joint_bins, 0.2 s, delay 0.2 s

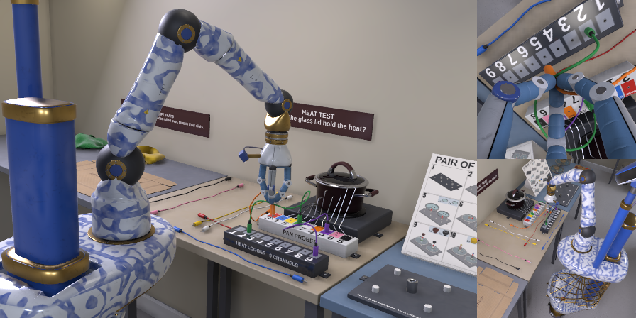R joints 59 18 24 112 -10 53 -48, 369 -252 158, -3 0 -100, 95 31 -3, 3, tips 0 -10 146, 8 4 147, -8 4 147. Torso joints 562. Base. Camera -822 -814 590, 84 48 -24, 50 -87 4

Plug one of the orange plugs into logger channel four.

137 132 131 137 137 110 114 2 128 128 128 128 128 128 128 128 128 128 128 128 128
